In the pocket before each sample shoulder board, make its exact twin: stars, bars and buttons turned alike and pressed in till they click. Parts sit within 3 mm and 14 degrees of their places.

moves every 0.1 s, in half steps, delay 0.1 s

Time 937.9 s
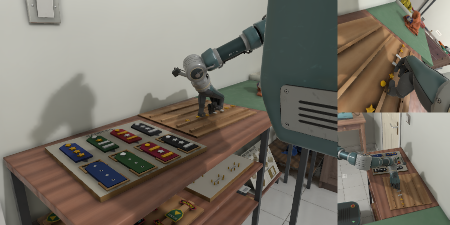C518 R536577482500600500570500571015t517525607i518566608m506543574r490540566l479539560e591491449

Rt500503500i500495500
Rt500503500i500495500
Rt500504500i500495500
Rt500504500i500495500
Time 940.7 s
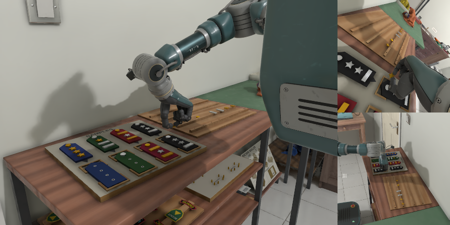C518 R502570431500600501570499571002t518533607i519556609m507544567r490541560l478540555e554490442

R439500408e415490450
R439502408e417496444
R439506408e424516444
R441508409i501496497l500500499e433526445
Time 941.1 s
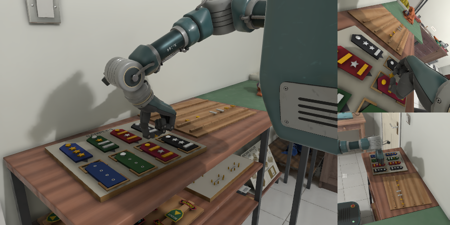C518 R489571412501600501570499571002t518533607i519556609m507544567r490541560l478540555e536488431

R445508417e443532448
R453510427m500500499r500501499l500501499e455544456
R465508446
R477506465
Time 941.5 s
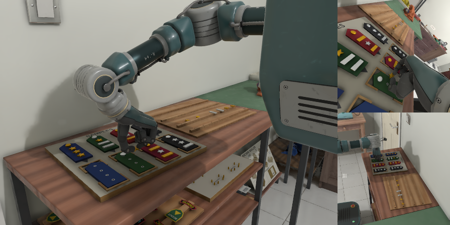C518 R478573396501600500570499571002t518533607i519556608m507544566r490542559l478541553e523494420

R490502482m500500501e499542497
R497500493499498502500r500500501e506544506
Re506524506
R500498500
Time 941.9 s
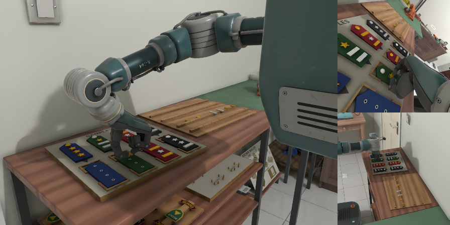C518 R476573393500600500570500571002t518533607i519556608m507544567r490542559l478541553e521502418

hold
hold
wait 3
R503498499
hold
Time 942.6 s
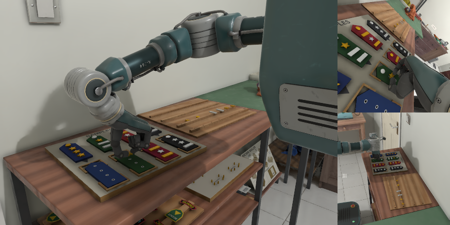C518 R476573393500600500570500572002t518533607i519556608m507544567r490542560l478541553e522502418

hold
R501500498
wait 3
Re502514501
hold
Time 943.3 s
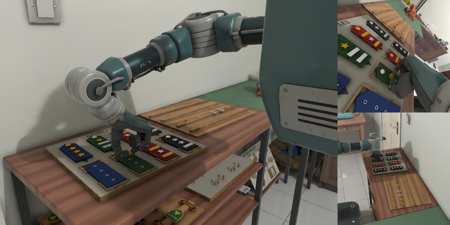C518 R476573393500600500570500572002t518533607i519556608m507544567r490542560l478541553e522502418

hold
hold
Re502508501
hold
Re503514502
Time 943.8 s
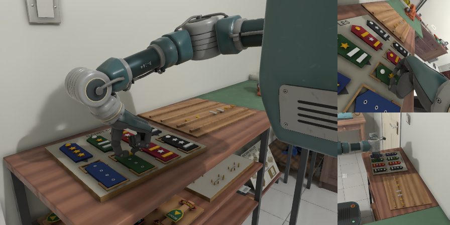C518 R476573393500600500570500572002t518533607i519556608m507544567r490542560l478541553e522505419

hold
hold
hold
R501506498502504501500
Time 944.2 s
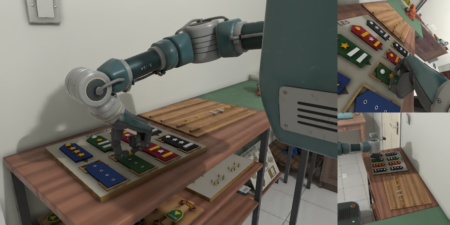C518 R476573393500600500570500572002t518533607i519556608m507544567r490542560l478541553e523506419

R504510498502506501500
R504512498500504500500
R501510498e504516500
Re503514499
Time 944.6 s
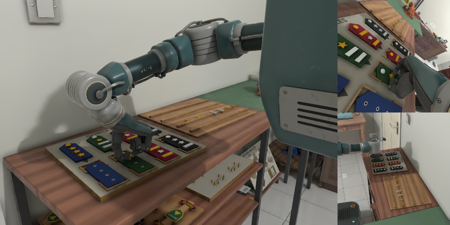C518 R477575393500600500572500570002t518533607i519556608m507544567r490542560l478541553e523507419

R501502498
hold
hold
Rt500501499i500498499
R501500498i500499500
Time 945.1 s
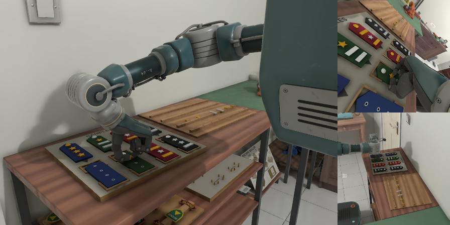C518 R477576393500600500572500570002t518533607i519556608m507544567r490542560l478541553e523509419

Rt500499500i500501500
Rt500498500
Rt500497501i500502500
R501500498t500494501i499508500m500500503r500500502l500500502
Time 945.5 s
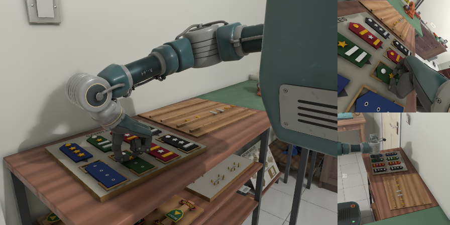C518 R477576393500600500572500570004t518532607i519557608m507544567r490542560l478541553e523509419

Rt499491501i498512500m500499505l500500503
Rt499494500m500499505l501498505
Rt500498499m500500504r500500502l501498503
Rl501499503
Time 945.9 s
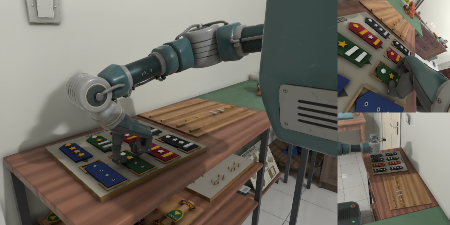C518 R477576393500600500572500570017t517524607i517568608m507543572r490542562l479540557e523509419

Rr499500502
Rr499500502l500500501
R501496498
R501490498r500499501
R498484496499500502500r500499501
R481488486489500510500
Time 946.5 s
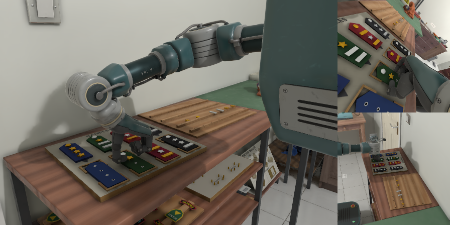C518 R477575393500600500572500570017t517524607i517569608m507544574r490541565l479539559e523509419

R466494479481500519500r500499501
R473508483485500517500
R489522491
R499530497
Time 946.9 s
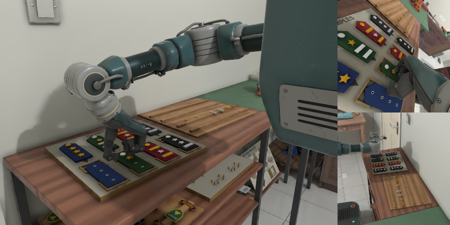C518 R471574390491599491571513569017t517524607i517569608m507544574r490540566l479539559e524509420

R500536496
R498532496
Ri499504506
R494526494i498505508
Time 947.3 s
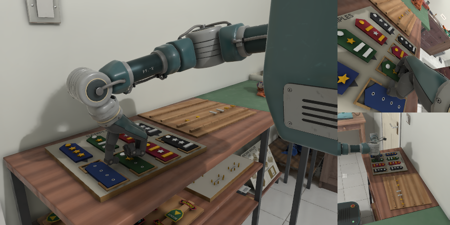C518 R472577390490599492571512569016t517524607i518566602m507544574r490540566l479539559e524510419

Ri498506509
R496524495t499496500i497511510
R496504495t498491501i496519510
R496488495t498490502i495524511
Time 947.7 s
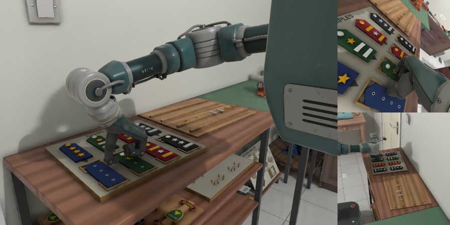C518 R472576390490599493571512569018t517522607i518567604m507544574r490540566l479539559e523509419

R499486497i496524508
R506490499i497520504
R511490502i498516501
R510488506497498501500i499506499e509480512
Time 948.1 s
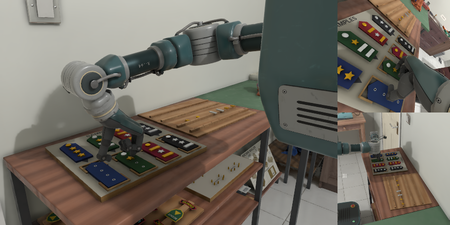C518 R470573389490599491571513569036t515514608i514587613m507544574r490540566l479539559e523508419

R516482519500492500500i501491497e513460520
R527480533501484498500i502487497e521450527
R542484554501474498500i502489498e539444543
R553490570501468498500
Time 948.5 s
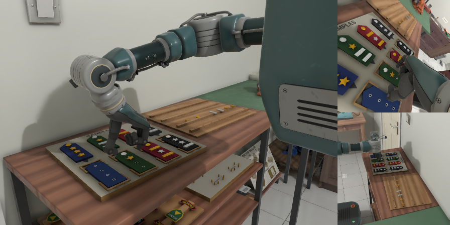C518 R474570394491599491567513573036t515514608i515585610m507544574r490540566l479539559e526501423

R564496584504464498500
R565496589504460498500
R567498590504458498500
R565498589504460498500
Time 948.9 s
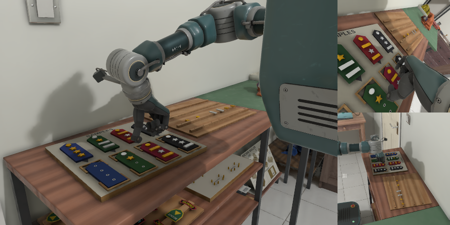C518 R486569411495599490546511588033t515514609i516580610m507544574r490540566l479539559e541493435

R565500589503460499500
R565500589503460499500
R565498589504460500500e621494532
R566500588506460499500
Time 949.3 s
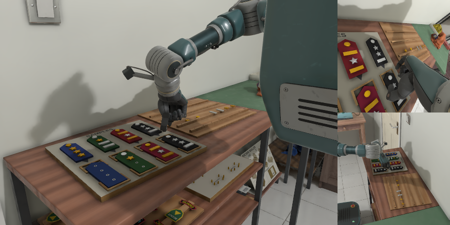C518 R500569430498600491519509598033t515514609i516580610m507544574r490540566l479539559e564488445

R566500588506458499500
R566500588504458500500
R566498588503460502500
R567498590503460502500
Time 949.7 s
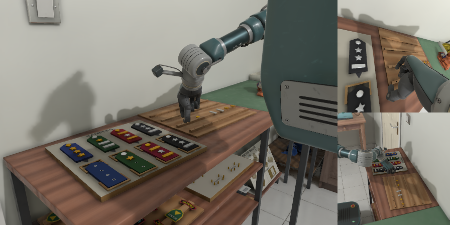C518 R514569449501600494489506599033t515514609i516580610m507544574r490540566l479539559e590487449

R565502589506460501500
R565504589506458501500e608528470
R566508588504458500500
R566510588503460502500
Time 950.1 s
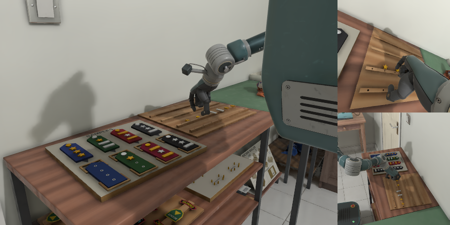C518 R527570468501600497461503592033t515514609i516580610m507544574r490540566l479539559e615490444

R558512581503464502500
R551514569503468502500
R539512552503476502500
R527508533503484502500
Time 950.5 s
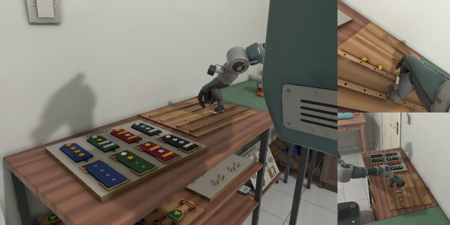C518 R540572486501600499438501579033t515514609i516580610m507544574r490540566l479539559e627493439

R512504515502492501500
R505502503
R499500497
hold
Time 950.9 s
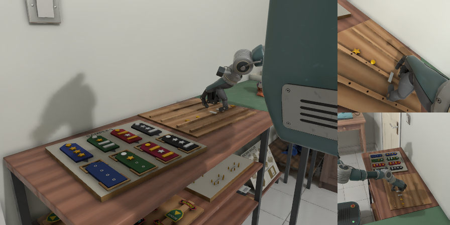C518 R544574491500600500432500574033t515514609i516580610m507544574r490540566l479539559e629494438

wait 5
R499498494
hold
hold
hold
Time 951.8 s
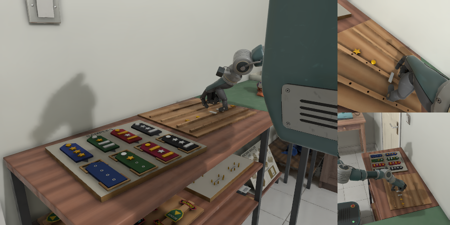C518 R543574491500600500433500574033t515514609i516580610m507544574r490540566l479539559e629494438

R499498497500498500500
hold
hold
hold
R499510497t501505498i501495498
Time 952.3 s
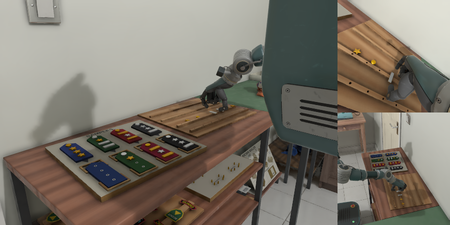C518 R543574491500600500432500573033t515514609i516580610m507544574r490540566l479539559e629494438

R499520497500498500500
R499520497
R499510497503498499500t501505499i500496499
R499504497i501495500
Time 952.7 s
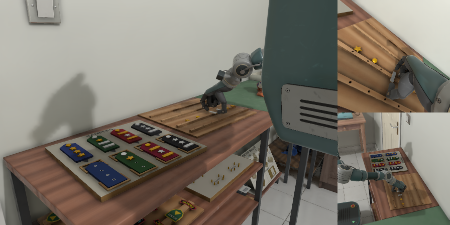C518 R543577491500600500431500573026t516519607i517575608m507544574r490540566l479539559e628495439

R500500496500500500500i500495500
Rt500502500i500495500
Ri500495500
Rt500501500i501495500
